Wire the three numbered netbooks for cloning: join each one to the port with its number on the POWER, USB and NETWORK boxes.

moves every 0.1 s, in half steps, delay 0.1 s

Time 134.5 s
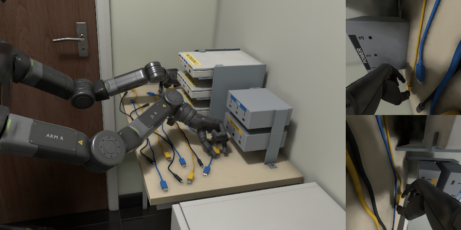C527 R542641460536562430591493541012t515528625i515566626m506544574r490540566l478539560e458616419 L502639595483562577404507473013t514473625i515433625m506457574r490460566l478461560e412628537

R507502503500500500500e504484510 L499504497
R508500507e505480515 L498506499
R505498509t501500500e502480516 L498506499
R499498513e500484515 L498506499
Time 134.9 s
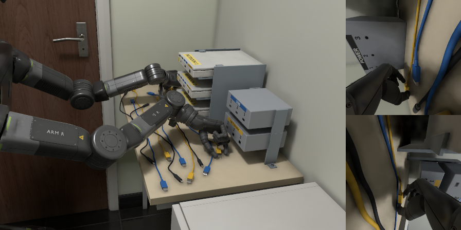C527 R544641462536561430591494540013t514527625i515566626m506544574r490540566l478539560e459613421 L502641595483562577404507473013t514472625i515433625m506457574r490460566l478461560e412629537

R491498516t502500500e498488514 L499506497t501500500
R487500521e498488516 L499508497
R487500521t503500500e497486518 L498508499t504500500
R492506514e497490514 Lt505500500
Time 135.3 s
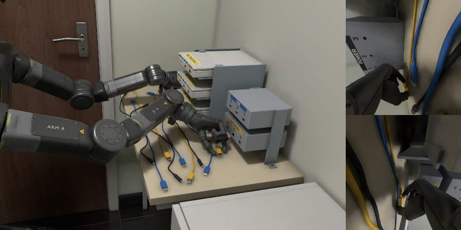C527 R542641465536561430591493541012t513527624i515566626m506544574r490540566l478539560e459610424 L502641594483561577404508473013t511472624i515433625m506457574r490460566l478461560e412629537

R496510505e499494508 Lt506500500
Lt507500500i500501500
R500508500t506501500 Lt508500500
Rt507501500
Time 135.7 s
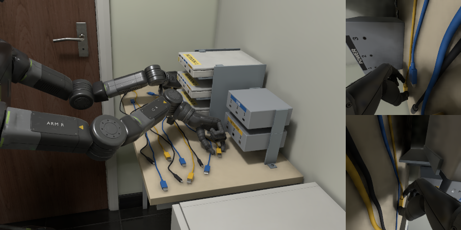C527 R542642466536561429591493540013t511527624i515566625m506544574r490540566l478539560e459609425 L502641594483561577404508473012t511472624i515433625m506457574r490460566l478461560e412629537

Rt506504500i500497500 Lt506498501i500503500
Rt504506500i500495500 Lt504497501i500505500
hold
Rt504506500i501493500 Lt504494500i501506500
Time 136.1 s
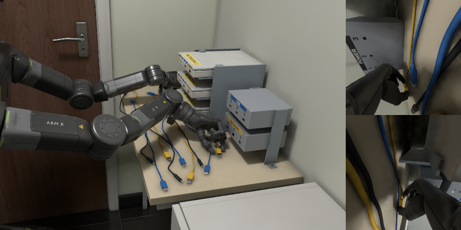C527 R542641466536561429591493541010t511529624i515565626m506544574r490540566l478539560e459609425 L502641594483561577404508473011t511472625i515435626m506457574r490460566l478461560e412629537

Rt503506500i501492499 Lt504493500i501507500
Ri501491499 Lt504493500i501508500
R497508497t503506500i501490499 Lt503494500i501509499
Rt503503499i501493498 Lt503493500i501511499
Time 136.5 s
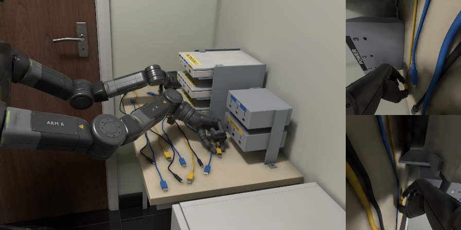C527 R542641467536561430591493541006t512533625i515563627m506544574r490540566l478539560e459609425 L503641594484561577404508473004t512467625i515438627m506457574r490460566l478461560e412629537

Rt504507498i502489496m500500498r500500498l501500498 Lt503497499
Rt504509497i502487495m500500497r500500497 Lt504493498i502511497m500500499r500500499l501500499
Rt503510497i502486496l501500497 Lt504490497i502514495m501500497r500500497l501500497
R497502497m500500497r500500497 L496502500i502513495
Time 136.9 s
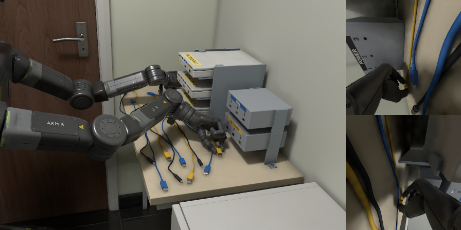C527 R542641467536561430591492541003t512534624i515561626m506544572r490540564l479539558e459609425 L503641594484561577404508473003t512466625i515440627m506457573r490460565l479461559e412629537

R497496497t503509498m500500497r500500497l501500497 L496496500t503489497i502515496m500500497r500500497
R497488497e507488494 L496488500m500500497r500500497l501500497
R497480497m500500497r500500497l500500498e509482493 L496480500
R498476495t503509498i502490497m500500497r500500497l500500498e509482495 L496476498t502490497i502512496m500500497r500500497
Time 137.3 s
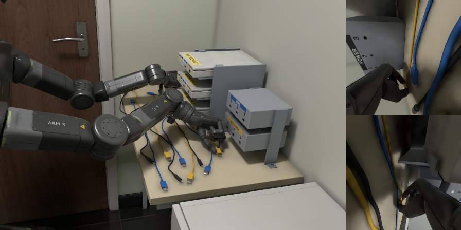C527 R542640467536561430591493541003t513533625i516559626m506544569r490540561l479539555e460607424 L502640595483562577404507473002t513466625i516442627m506456569r490460561l479461555e412629537

R498480495t502507498i501493498m500500497r500501498l500501498e505484498 L497478497t502492498i501509497m500500497r500499498l500499498
Rl500501499e504486500 L499486497l500499499
R499494497m500500501r499501500l500501501 Lr500498500
R499496497r499501501 Lm500500501l500500501
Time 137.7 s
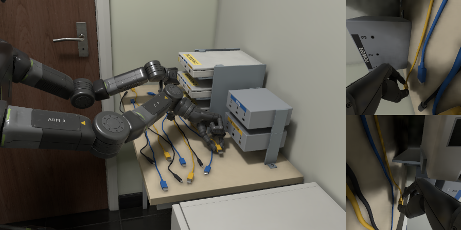C527 R542638466536561430591493541004t513532625i516558626m506544566r490541559l479540553e461605423 L502637595483562577404507473003t513467625i516442627m506456566r490459559l479460554e413628538

hold
hold
R498488495t502511497i501490497 L496484490t502486496i502512496
R495478491500496500500t502512497i502489497m500500498r500501498l500500498e511488483 L493472480500504500500t502485496i502513496m500499498r499499498l500499499
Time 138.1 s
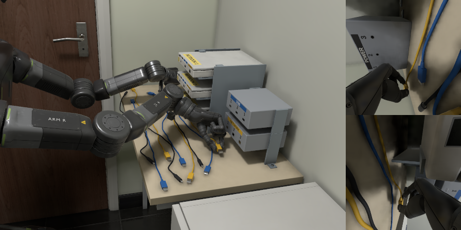C527 R542637466536562430591493541004t513532625i516558626m506544568r490541560l479541554e462605423 L502637594483562577404507473003t513467625i516442627m506456568r490458560l479460554e413628538

R492472488500484500500m500500497r500501497 L486460449500514500500m500500497l500499498
R488472482502470501500t503513497i502489496l500501498 L476458421499524502500m500500497r500499497
R484478476502458501500m500500497r500501498l500501498 L472460400499536502500i502514496m500500497l500499498
R483480473502454501500t503514496i502488496m500501498 L470464395500542500500t503485495i503516494m500499498r500499498
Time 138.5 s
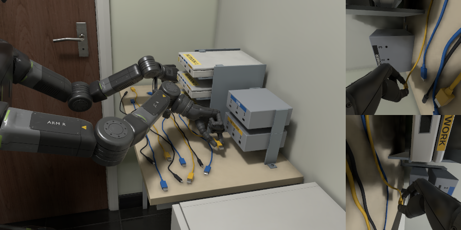C527 R541632464548562438582493556004t513532625i516557626m507544565r490542557l478541552e466605408 L499629581495562578401507488002t513466625i515441627m506456564r490457557l478459552e408633537

R484486476500454500500t503516495i502486495 L471474395500546500500t503483494i503519493
R486486477500454500500t503518494i502484494 L473480398499548502500t503481493i504520492
R486490477500454500500t503519493i502482493r500500499 L477484402499550502500t504478492i504521492
R486490477502454501500t504517494i503484494e496492410 L481486404499552502500t504476492i504523491
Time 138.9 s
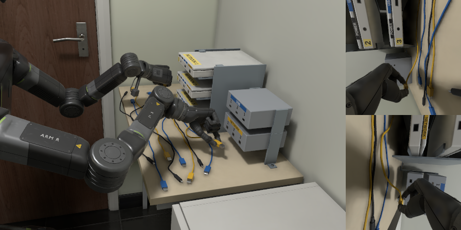C527 R538630460565562456560493580003t513533625i516557626m507545563r490543556l478542551e467607388 L495625560521562576402507521002t512465624i519443627m506455563r490457556l478458551e400640538

R486490477502454501500t504519494i503482493 L482490406499552502500t505476491i501524490
R486490475502454501500t505521493i504480492 L484492407497552501500t507478492
R488492476499454502500t505523492i504479491 L488496409498552499500t509478492
R490490477499454502500 L490498409498552499500
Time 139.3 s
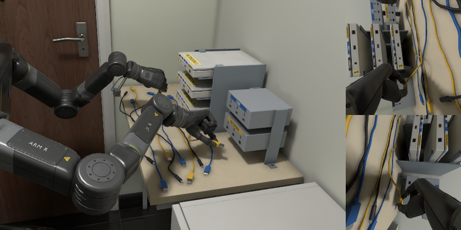C527 R536628457575562479532493595002t512534624i519557626m507545563r490543556l478542551e465604371 L493623541546562564416507554001t509465624i516442627m506455563r490457556l478458551e394642540

R490488477500454500500i501479491 L492500408499552502500
R490490477502454501500 L492498408499552502500
R493490475501454503500 L495498407498550499500
R499490476501456503500 L497498408498548499500
